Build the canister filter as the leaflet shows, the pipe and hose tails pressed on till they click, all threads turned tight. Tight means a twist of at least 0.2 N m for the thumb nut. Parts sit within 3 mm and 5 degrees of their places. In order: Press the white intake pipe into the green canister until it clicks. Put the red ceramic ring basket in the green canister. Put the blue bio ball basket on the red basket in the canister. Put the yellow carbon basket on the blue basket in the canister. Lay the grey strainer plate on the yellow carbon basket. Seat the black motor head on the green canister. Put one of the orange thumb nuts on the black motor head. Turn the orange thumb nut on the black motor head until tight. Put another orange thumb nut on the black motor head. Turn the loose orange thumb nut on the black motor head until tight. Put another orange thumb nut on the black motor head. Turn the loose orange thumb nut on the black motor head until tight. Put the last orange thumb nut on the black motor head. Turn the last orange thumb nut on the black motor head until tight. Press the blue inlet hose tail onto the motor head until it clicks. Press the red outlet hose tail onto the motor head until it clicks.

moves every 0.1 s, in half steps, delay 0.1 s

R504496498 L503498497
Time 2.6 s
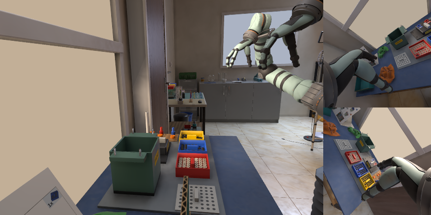C513 R585504471500600500402500478081t513490603i518589604m503590605e640514514 L573503376500600500598500522081t513510603i518411604m503410605e631473316

L501492462500500504500
L498484409497500512500
L499478374496500517500
L499476364497500519500
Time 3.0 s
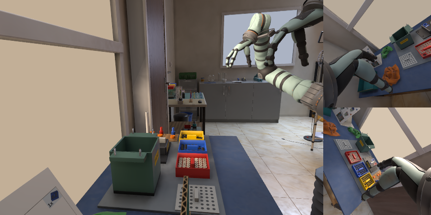C513 R585504471500600500402500478081t513490603i518589604m503590605e640514514 L572501364494600499597506522081t513510603i518411604m503410605e634473307

L498478366496500517500
L497480371494500518500
L497478371494500518500
L496478369494498518500
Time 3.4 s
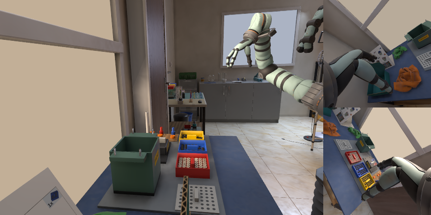C513 R585504471500600500402500478081t513490603i518589604m503590605e640514514 L571496331478598496595522521081t513510603i518411604m503410605e648481281

L498478366494498518500
L498480368496500517500
L500484402497500512500
L502492458
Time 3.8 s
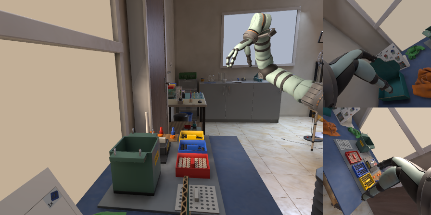C513 R585504470500600500402500478081t513490603i518589604m503590605e640514514 L569492306468595494592533520081t513510603i518411604m503410605e657488271

L500496496
hold
hold
hold
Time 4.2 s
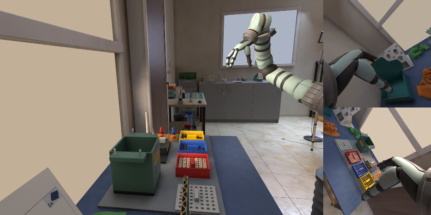C513 R585504471500600500402500478081t513490603i518589604m503590605e640514514 L569492303467594493592534520081t513510603i518411604m503410605e658490269

L506496498
L506494498
L506494499
L504496500
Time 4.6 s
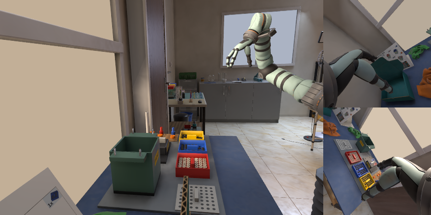C513 R585504470500600500402500478081t513490603i518589604m503590605e640514514 L569492303467594493592534520081t513510603i518411604m503410605e659490269

hold
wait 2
R502498499 L502498499
Re505494502 L502500499e502494499
R502498499e512488503 Le506488498
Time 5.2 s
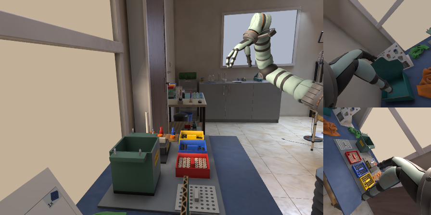C513 R585504471500600500402500478081t513490603i518589604m503590605e640514514 L569492303467594493592534520081t513510603i518411604m503410605e659490269

R504498498e516484506 Le508484499
Re518482507 Le507482497
Re521476508 Le507478497
Re525474507 Le510472498
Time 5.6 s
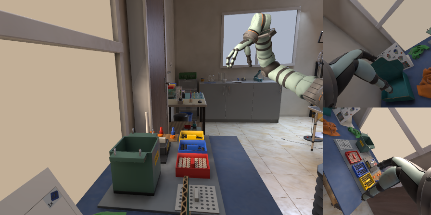C513 R585504471500600500402500478081t513490603i518589604m503590605e643511516 L570492303467594492592534520081t513510603i518411604m503410605e660487268

R502500499e525472509 Le510470498
Re525468509 L502500499e510468498
Re527464508 Le511466500
Re525466507 Le508466499
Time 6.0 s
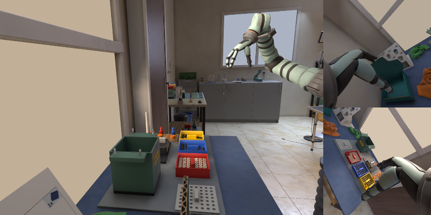C513 R585504471500600500402500478081t513490603i518589604m503590605e649505518 L570492303467594492592534520081t513510603i518411604m503410605e663480268

Re523464507 Le508464499
Re525460507 Le509462500
Re522464506 Le506464499
Re519464505 Le504466500
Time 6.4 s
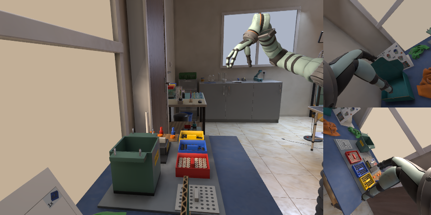C513 R585505471500600500402500478081t513490603i518589604m503590605e655497519 L570492303467594492592534520081t513510603i518411604m503410605e665472268

Re518464505 Le504466500
Re518464505 Le504466500
R504496498e515464504 Le503466501
Re515464504 Le502468499
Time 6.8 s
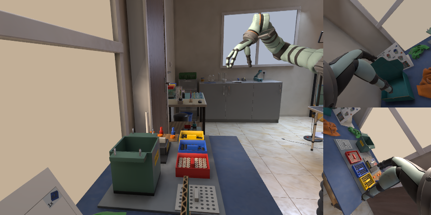C513 R585505471500600500402500478081t513490603i518589604m503590605e659489521 L569492303467594492592534520081t513510603i518411604m503410605e667464268

Re512464503 L504496498e500470500
R502496499e510468502 L504496498e500474500
Re507476501 Le500478500
R502494499e505482502 Le500484500
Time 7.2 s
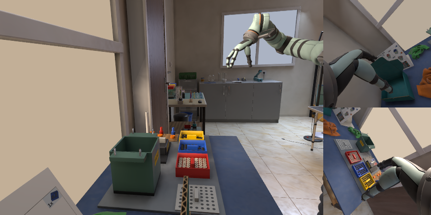C513 R585505470500600500402500478081t513490603i518589604m503590605e662480521 L570492303467594493592534521081t513510603i518411604m503410605e667456268

Re505484502 L503494501e500488500
Le500490500
R504496500
hold
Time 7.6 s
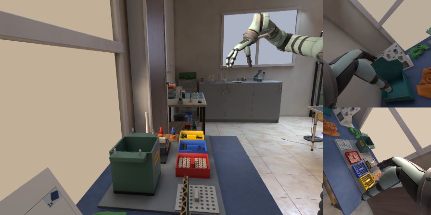C513 R585504471500600500402500478081t513490603i518589604m503590605e663478522 L570492303467594493592534520081t513510603i518411604m503410605e667454268

hold
hold
hold
B502501498
B509504493
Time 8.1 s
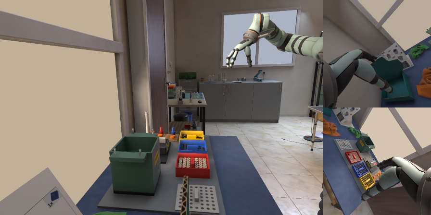C513 R585504471500600500402500478081t513490603i518589604m503590605e663478522 L570492303467594493592534520081t513510603i518411604m503410605e667454268

B520509485
B531513476
B540517468
B548520462
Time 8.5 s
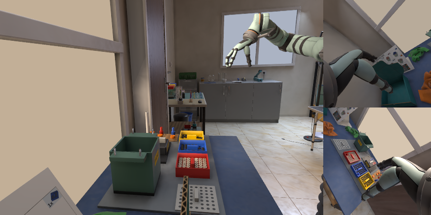C513 R584504471499600500402499482081t513490603i518589604m503590605e662478517 L561490305466594494592535516081t513510603i518411604m503410605e654454264

B554522458
B558523455
B559524454
B558524455
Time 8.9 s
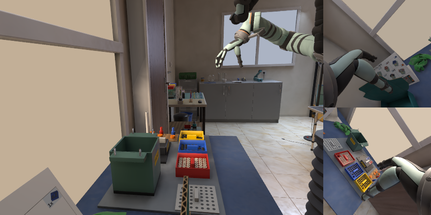C513 R572504468500600500400500495081t513490603i518589604m503590605e657478506 L528492306466594498594534505081t513510603i518411604m503410605e618454255

B555522457
B550520461
B543518467
B534514474
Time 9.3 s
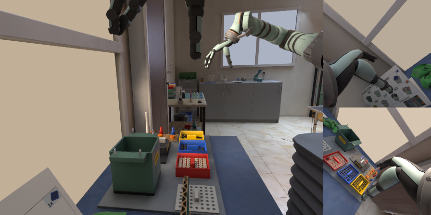C513 R559504469500600500400500510081t513490603i518589604m503590605e650478493 L492492315467594503594534491081t513510603i518411604m503410605e572454251

B523510481
L511492503 B512505490
hold
hold
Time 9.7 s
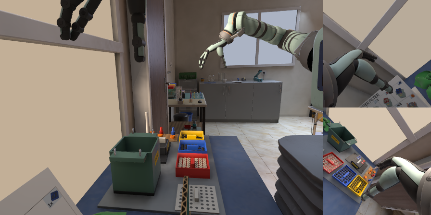C513 R555504469500600500401500514081t513490603i518589604m503590605e648478490 L481492318467594505593534487081t513510603i518411604m503410605e561454251

hold
hold
hold
hold
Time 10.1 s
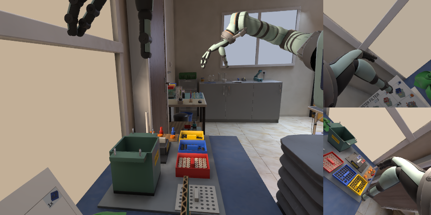C513 R557504470500600500401500514081t513490603i518589604m503590605e647478490 L483491319466594505593534486081t513510603i518411604m503410605e561454252

hold
hold
hold
hold
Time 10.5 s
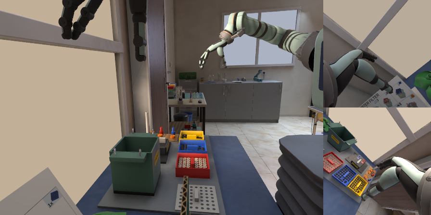C513 R556504470500600500401500514081t513490603i518589604m503590605e648478490 L482492319466594505593534487081t513510603i518411604m503410605e561454251

hold
Ri501500500
Rm501500500
Ri502500500m502500500
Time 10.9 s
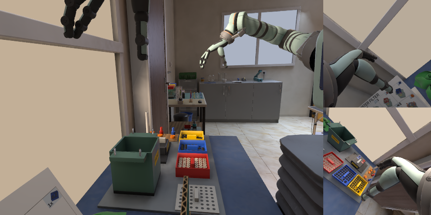C513 R556504470500600500401500514081t513490603i518589604m503590605e647478490 L482492319466594505593534487081t513510603i518411604m503410605e561454252

hold
hold
hold
hold
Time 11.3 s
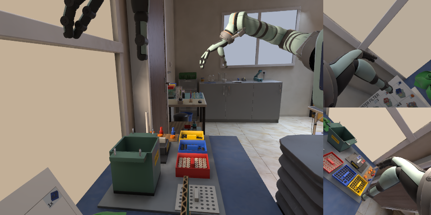C513 R556504470500600500401500514081t513490603i520589604m505590605e648478490 L482492319466594505593534487081t513510603i518411604m503410605e561454251

hold
E509506
E532524
E562546
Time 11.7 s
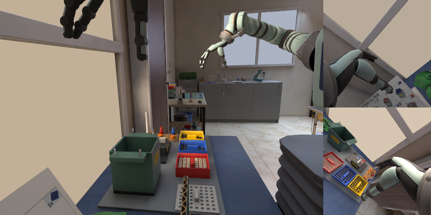C513 R556504470500600500401500514081t513490603i520589604m505590605e647478490 L482492319466594505593534487081t513510603i518411604m503410605e561454252

E584562
E586564
E567549
hold
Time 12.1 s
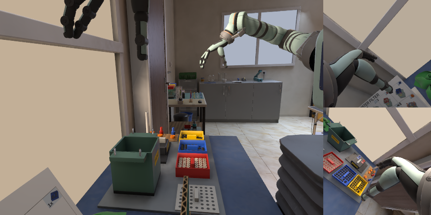C513 R556504470500600500401500514081t513490603i520589604m505590605e647478490 L482492319466594505593534487081t513510603i518411604m503410605e561454252

hold
hold
hold
hold
hold
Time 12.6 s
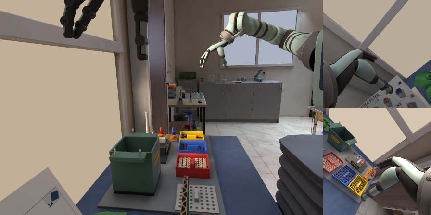C513 R556504470500600500401500514081t513490603i520589604m505590605e647478490 L482492319466594505593534487081t513510603i518411604m503410605e561454252

hold
R502496499
R500494506501502502500
R495488521500506506500
R492482539497512510500e505516502
R491478554496516512500e506526504
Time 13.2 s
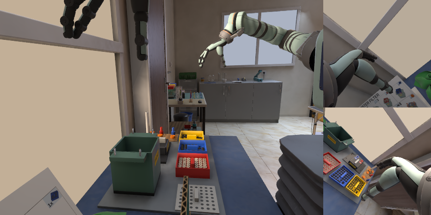C513 R555503473497600500402497517081t513490603i520589604m505590605e648478490 L482492319466594505593534487081t513510603i518411604m503410605e561454252

R489476572497520516500e504532505
R490476586496524518500e498538505
R489478597494528519500e494542506
R491486607492530520500e492552507
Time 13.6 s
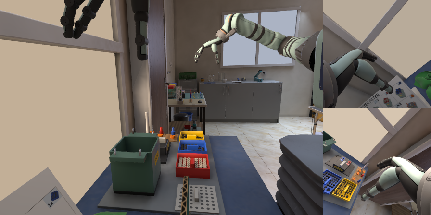C513 R552498490485599497407487533081t513490603i520589604m505590605e648485491 L482492319466594505593534486081t513510603i518411604m503410605e561454252

R493498615489532518500e482560508
R492512617485534518500e473566507 Le500500500
R486530617484532516500e464566506
R476548608483530512500e449566505
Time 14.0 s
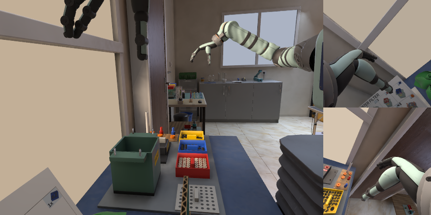C513 R549500516470595492420480556081t513490603i520589604m505590605e644497493 L482491319466594505593534486081t513510603i518411604m503410605e561454251

R465566593479528507500e431568503
R447578573480524503500e415560500
R429588550480518498500e403554494
R411588525483512493500e390542488
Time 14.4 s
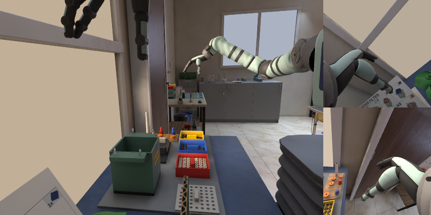C513 R539516535465592482432488573081t513490603i520589604m505590605e630511493 L482491319466594505593534486081t513510603i518411604m503410605e561454252

R396580500486508490500e381528482
R386566478491504486500e380510476
R384550458494498483500
R384532447500496483500
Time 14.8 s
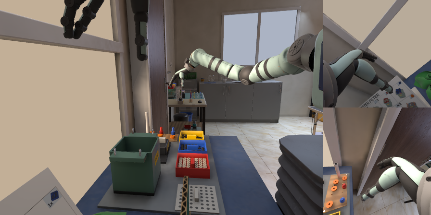C513 R516533534473592473435503576081t513490603i520589604m505590605e605517490 L482492319466594505593534487081t513510603i518411604m503410605e561454251

R389516443505496483500
R398506444509496484500
R408498447512498485500
R421490449514500487500
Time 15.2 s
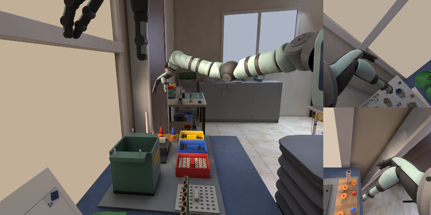C513 R492538522486596476433509574081t513490603i520589604m505590605e579510480 L482492319466594505593534487081t513510603i518411604m503410605e561454251

R437478454519500487500
R451466462521500488500
R464460468520498491500
R476458474519498493500
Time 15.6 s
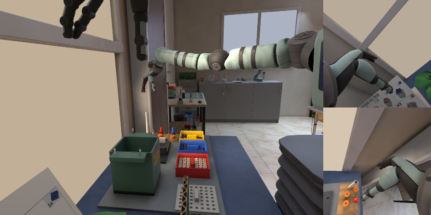C513 R479533514496599489434506575081t513490603i520589604m505590605e562498467 L482492319466594505593534487081t513510603i518411604m503410605e561454251

R487460481515500495500
R494468487511502496500e480460467
R499476490508500497500e485472476
R502486493504500499500e494486487
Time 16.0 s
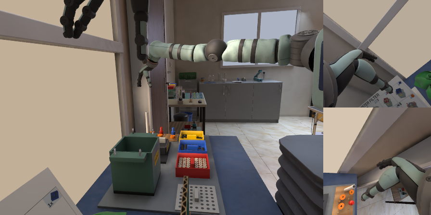C513 R475526511500600499434501575081t513490603i520589604m505590605e556488459 L482492319466594505593534487081t513510603i518411604m503410605e561454251

Re499498496
hold
hold
hold
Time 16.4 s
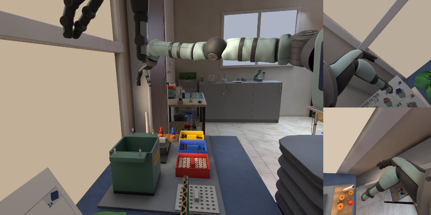C513 R475525511500600500434500575081t513490603i520589604m505590605e556486458 L482492319466594505593534487081t513510603i518411604m503410605e561454251

hold
hold
R506502498e504512505 L502496499
R506512498e505536515 Le496510501
R505522496e505556520 L504494499e498518501
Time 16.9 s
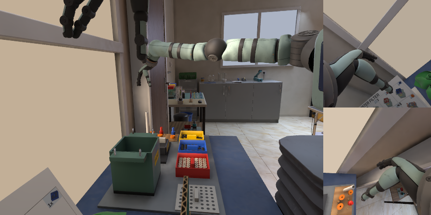C513 R475526511500600500434500575081t513490603i520589604m505590605e556487459 L482492319466594505593534486081t513510603i518411604m503410605e561454251

R504528499e502564518 Le498522501
R504532499e501568515 Le497528503
R506530498e498566511 L502496499e497530503
R506526498e496560508 L502496499e495528504
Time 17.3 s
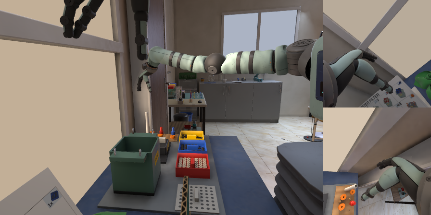C513 R475533511500600500434500575081t513490603i520589604m505590605e557501463 L482491319467594505593534487081t513510603i518411604m503410605e561459251

R506522498e495552504 Le495526504
R505518496e494540500 L504498499e495520504
R505508496e492526496 Le495512504
R506498498e493508492
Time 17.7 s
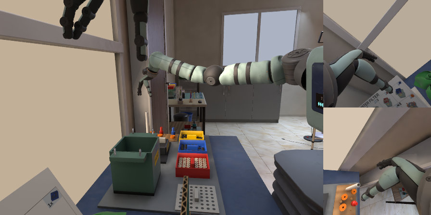C513 R475539511500600500434500575081t513490603i520589604m505590605e556515465 L482492319466594505593534486081t513510603i518411604m503410605e561465251

hold
hold
hold
hold
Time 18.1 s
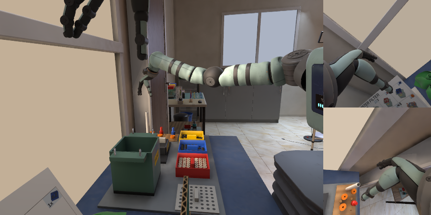C513 R475538511500600500434500575081t513490603i520589604m505590605e556515464 L482491319466594505593534487081t513510603i518411604m503410605e561465251

R503526497t500503501i500494501m500497500
R505554496t500508501i500488501m500491500
R505566496t500511501i500486501m500488500
R506560498t500512500i500488500m500488500
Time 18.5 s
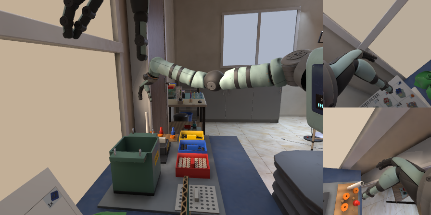C513 R475547511500600500434500575076t513494604i520580606m505584605e557519464 L482492319466594505593534487081t513510603i518411604m503410605e561465251

R506534498t500511500i500489500m500488500
Rt500511500i500489500m500488500
R503498497t500512500i500496500m500488500
Rt500505500i500495500m500495500
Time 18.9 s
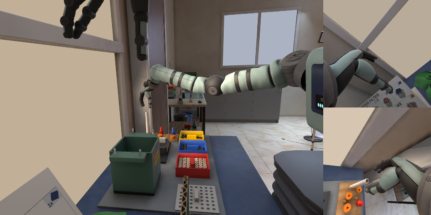C513 R475553511500600500434500575048t513508605i520567606m505570605e558524464 L482492319466594505593534486081t513510603i518411604m503410605e561465251

Rt500504500m500496500
Rt500499500i500499500m500499500
R504498499t500509499i500495499m500494499
R506512498t499500500i500499500m500499500
R507534495t500504500i500498500m500498500
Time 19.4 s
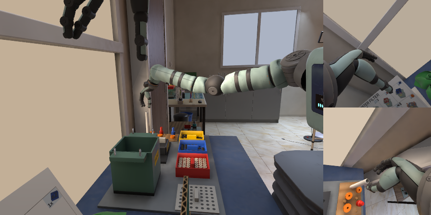C513 R475554511500600500434500575038t513513605i520564605m505564605e558524464 L482492319466594505593534487081t513510603i518411604m503410605e561465251

R505542496503500501500t500499500i500502500m500502500
R503538497i500501500m500501500
R504524499500500500500
R504508499
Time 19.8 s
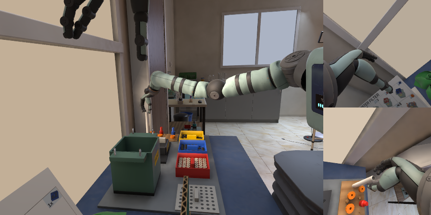C513 R476562510500600501434499575035t513516604i520563605m505563605e560530464 L482492319466594505593534487081t513510603i518411604m503410605e561465251

hold
hold
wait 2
R504496499
R506492498
